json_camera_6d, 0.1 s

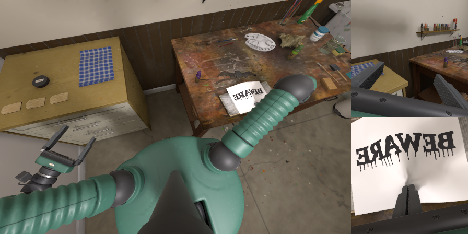R 588 -93 842, -11 4 99, 95 -30 12, 2. L -417 74 506, 36 -84 40, 89 44 13, 110. Base. Camera 802, 0 -36 -93
{"right": {"position": [0.588, -0.093, 0.842], "rotation": [-0.299, -0.954, 0.006, 0.948, -0.296, 0.115], "gripper": 0.002}, "left": {"position": [-0.417, 0.074, 0.506], "rotation": [0.287, -0.311, -0.906, 0.887, 0.442, 0.129], "gripper": 0.110}, "base": [0.000, 0.000, 0.000]}

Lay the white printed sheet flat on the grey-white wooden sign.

{"right": {"position": [0.588, -0.092, 0.846], "rotation": [-0.298, -0.954, 0.005, 0.949, -0.296, 0.113], "gripper": 0.005}, "left": {"position": [-0.417, 0.074, 0.506], "rotation": [0.286, -0.310, -0.907, 0.888, 0.442, 0.129], "gripper": 0.110}, "base": [0.000, 0.000, 0.000]}
